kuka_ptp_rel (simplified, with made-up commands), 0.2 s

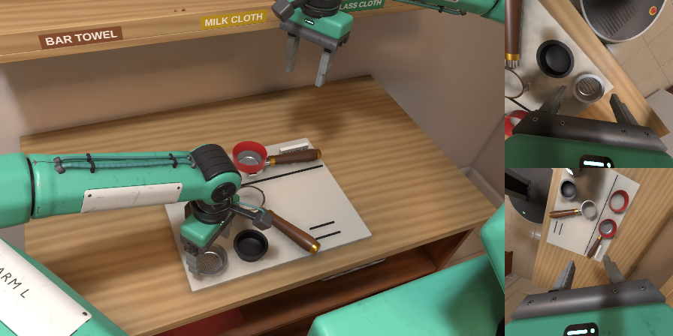R joints 115 25 -98 86 -67 94 118, 609 -88 313, -2 2 -100, 85 53 -1, 55. L joints 104 38 -116 124 90 -71 120, 451 145 68, -1 1 -100, -60 80 1, 86. Torso joints 555. Base. Camera 43 282 759, 61 -31 -73, -37 -93 8

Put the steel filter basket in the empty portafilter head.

L: PTP_REL {A1 -0.10, A2 0.06, A3 -0.09, A4 0.11, A5 -0.20, A6 0.08, A7 0.09}
